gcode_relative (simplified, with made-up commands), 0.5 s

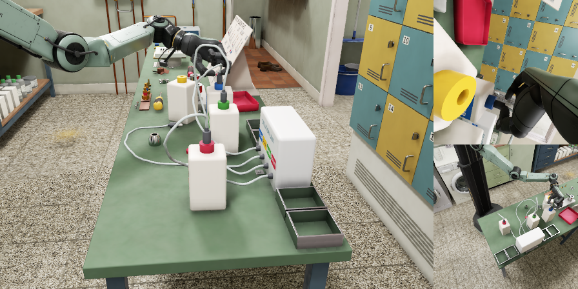R 813 117 184, 8 -89 -44, 100 9 1, 12, tips 22 33 128, 24 74 130, 8 54 77, -13 52 68. Camera 293 -928 516, 39 81 -45, 90 -44 0

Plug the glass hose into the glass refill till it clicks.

G91 G1 X-27.7 Y67.7 Z48.6 A9.4 B-6.5 C-8.7 S21.2
M100 (thumb) 0.9 -1.0 0.2
M100 (index) -0.3 4.2 0.6
M100 (middle) 0.0 -1.2 9.8
M100 (ring) 0.1 -2.1 9.5
